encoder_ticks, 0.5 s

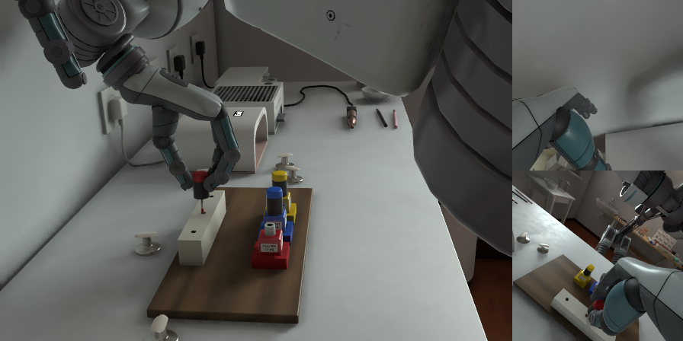R joints 131 48 -110 98 127 -95 -121, 616 -237 108, -4 1 -100, -98 22 4, 14, tips 22 42 153, 33 76 155, 9 75 154. L joints 117 24 -65 97 51 -97 62, 819 -22 309, 0 0 -100, -100 0 0, 119, tips 22 14 152, 30 -130 154, 6 -130 154. Torso joints 347. Camera 702 543 408, -20 -91 -35, -97 23 -4
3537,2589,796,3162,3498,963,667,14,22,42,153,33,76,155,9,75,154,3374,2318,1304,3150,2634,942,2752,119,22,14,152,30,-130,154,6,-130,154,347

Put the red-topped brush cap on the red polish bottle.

3571,2517,804,3253,3445,868,528,0,23,56,148,32,69,153,9,68,152,3373,2319,1303,3151,2633,943,2753,119,22,14,152,30,-130,154,6,-130,154,348
